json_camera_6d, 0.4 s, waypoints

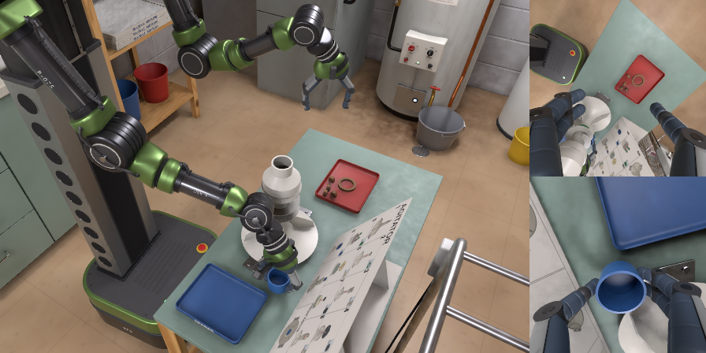R 38 270 1069, 0 70 71, -76 -46 46, 48, tips 0 -31 144, 12 34 146, -12 35 146. L 171 -203 1150, -1 70 71, 100 1 0, 90, tips 0 54 146, 12 -53 147, -12 -53 147. Base. Camera 1722, 0 -70 -71
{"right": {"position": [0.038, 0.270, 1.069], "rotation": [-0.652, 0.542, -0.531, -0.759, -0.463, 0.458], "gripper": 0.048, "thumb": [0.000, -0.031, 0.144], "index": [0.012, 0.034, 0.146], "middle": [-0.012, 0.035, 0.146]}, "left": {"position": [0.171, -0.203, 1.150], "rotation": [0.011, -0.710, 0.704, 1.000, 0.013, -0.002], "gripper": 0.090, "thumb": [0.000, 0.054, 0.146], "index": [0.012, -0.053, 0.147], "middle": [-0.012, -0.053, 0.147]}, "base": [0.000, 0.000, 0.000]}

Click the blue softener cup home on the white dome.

{"right": {"position": [0.037, 0.174, 0.971], "rotation": [-0.687, 0.520, -0.508, -0.727, -0.495, 0.476], "gripper": 0.033, "thumb": [0.000, 0.011, 0.124], "index": [0.012, -0.003, 0.133], "middle": [-0.012, -0.004, 0.133]}, "left": {"position": [0.172, -0.203, 1.154], "rotation": [0.010, -0.712, 0.702, 1.000, 0.010, -0.005], "gripper": 0.090, "thumb": [0.000, 0.054, 0.146], "index": [0.012, -0.053, 0.146], "middle": [-0.012, -0.053, 0.147]}, "base": [0.000, 0.000, 0.001]}
